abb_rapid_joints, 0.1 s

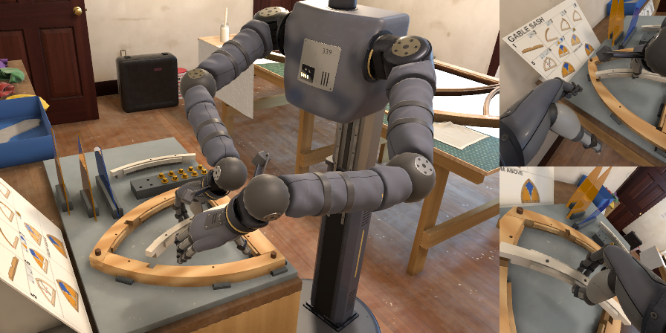R joints 72 -6 -102 62 60 -113 154, 524 -25 93, 1 -13 -99, 10 -99 13, 23, tips 16 26 124, 22 65 126, 4 64 125, -9 40 66, -21 39 60. L joints 59 35 -47 65 92 -78 -25, 612 198 194, -30 -22 -93, -66 75 4, 96, tips 15 12 123, 21 -106 124, 4 -106 125, -13 -107 122, -28 -104 102. Torso joints 830. Base. Camera 1056 768 761, -60 -65 -47, -75 66 3
T_ROB_R: MoveAbsJ [72.3,-5.8,-101.8,61.5,60.0,-113.4,153.8], vmax, fine, tool0;
T_ROB_R: g_MoveTo 23.1;
T_ROB_R: Set_thumb [15.8,26.2,124.4];
T_ROB_R: Set_index [21.7,64.5,125.6];
T_ROB_R: Set_middle [3.7,64.1,125.3];
T_ROB_R: Set_ring [-9.5,40.0,65.7];
T_ROB_R: Set_little [-21.3,39.0,59.7];
T_ROB_L: MoveAbsJ [58.5,35.4,-46.8,65.1,91.6,-77.7,-25.0], vmax, fine, tool0;
T_ROB_L: g_MoveTo 96.0;
T_ROB_L: Set_thumb [15.1,12.0,123.1];
T_ROB_L: Set_index [21.1,-105.7,124.2];
T_ROB_L: Set_middle [4.0,-106.2,125.3];
T_ROB_L: Set_ring [-12.5,-106.9,121.5];
T_ROB_L: Set_little [-28.1,-104.4,102.2];
Set_torso [830.0];
Set_base [0.0,0.0,0.0];

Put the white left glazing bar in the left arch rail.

T_ROB_R: MoveAbsJ [70.8,-5.7,-100.6,61.0,57.6,-113.3,153.5], vmax, fine, tool0;
T_ROB_R: g_MoveTo 8.2;
T_ROB_R: Set_thumb [16.8,42.0,119.9];
T_ROB_R: Set_index [21.2,56.4,123.5];
T_ROB_R: Set_middle [4.0,58.4,123.4];
T_ROB_R: Set_little [-21.1,39.2,59.6];
T_ROB_L: MoveAbsJ [58.5,35.4,-46.7,65.1,91.7,-77.7,-25.1], vmax, fine, tool0;
